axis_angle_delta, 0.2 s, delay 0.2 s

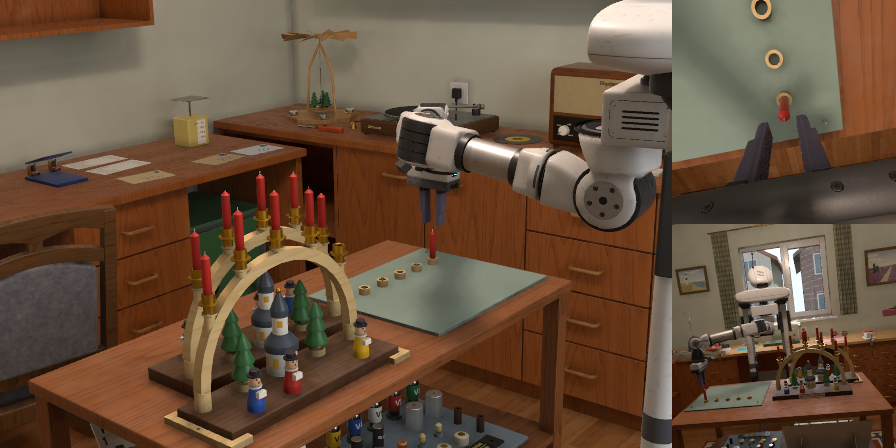R 734 -385 113, 0 0 -100, 98 -18 0, 27. Base. Camera -143 1484 706, 50 -82 -28, -86 -51 -3

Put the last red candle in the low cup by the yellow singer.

position: 0.2 0.2 -2.2; rotation: -0.79 -0.59 -0.18 0.1
base: 0.0 0.0 0.0
